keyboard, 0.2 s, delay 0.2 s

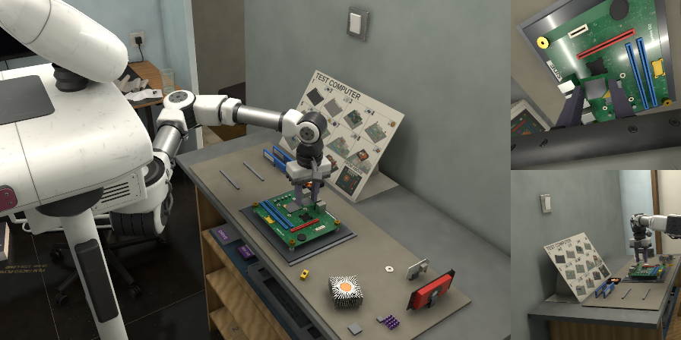R 138 736 973, 0 100 1, -94 0 -34, 36. Base. Camera 827, 0 55 84, 100 0 0

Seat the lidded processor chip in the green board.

> a6 f11 w4 q2 x5
